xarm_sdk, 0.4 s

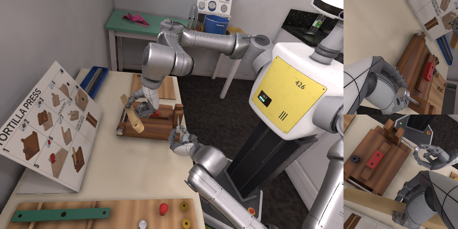R 661 -134 215, 67 -29 -69, -64 25 -73, 19, tips 16 33 134, 25 69 135, 7 69 135, -11 47 60. L 474 -83 106, -32 -94 -9, -63 14 77, 17, tips 16 -35 134, 26 -68 135, 7 -68 135, -12 -47 60. Base. Camera 751 352 663, -34 -65 -68, -93 33 15
right.set_servo_cartesian([660.7, -133.5, 215.1, -133.3, -1.1, -112.6])
right.set_gripper_position(157)
right.move_thumb(15.7, 33.4, 134.0)
right.move_index(25.3, 69.0, 135.3)
right.move_middle(6.8, 68.7, 135.5)
right.move_ring(-10.7, 46.8, 60.1)
left.set_servo_cartesian([473.5, -83.4, 105.9, 96.9, -39.5, -23.4])
left.set_gripper_position(138)
left.move_thumb(16.0, -34.9, 133.9)
left.move_index(26.2, -67.9, 134.6)
left.move_middle(7.1, -68.1, 135.3)
left.move_ring(-11.5, -47.0, 60.3)
base.move(0.0, 0.0, 0.0)

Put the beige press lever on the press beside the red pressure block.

right.set_servo_cartesian([631.1, -176.2, 210.7, -135.7, -21.2, -84.8])
right.set_gripper_position(35)
right.move_thumb(16.8, 60.4, 124.0)
right.move_index(23.8, 55.2, 130.4)
right.move_middle(5.6, 54.0, 129.4)
right.move_ring(-10.7, 46.2, 60.2)
left.set_servo_cartesian([473.4, -83.5, 105.7, 97.0, -39.5, -23.4])
left.set_gripper_position(14)
left.move_thumb(14.0, -50.9, 128.8)
left.move_index(24.7, -61.1, 132.5)
left.move_middle(6.8, -58.2, 131.3)
left.move_ring(-11.6, -47.0, 60.3)
